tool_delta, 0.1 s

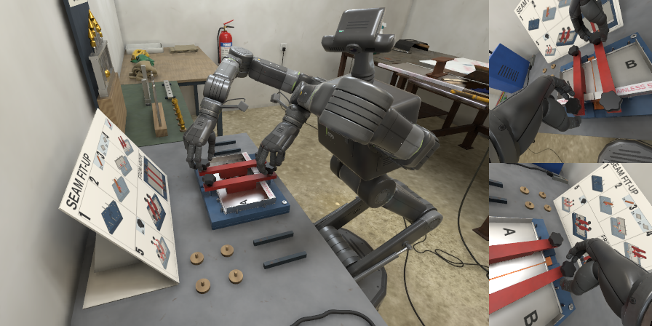R -117 452 699, 0 100 1, -50 0 -87, 45, tips 15 17 124, 24 77 125, 6 77 125, -10 40 65, -21 39 60. L 87 453 683, 0 100 0, 77 0 64, 46, tips 15 -16 125, 24 -77 126, 6 -78 125, -10 -40 66, -22 -39 60. Base. Camera 1353, 1 55 84, 100 -2 0

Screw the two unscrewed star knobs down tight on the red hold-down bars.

R499500500500501457501t500500500m500500500r500500500l501500500 L500501500500499456501t500499500i500500500m500499500r500500500l500500499 B500500500
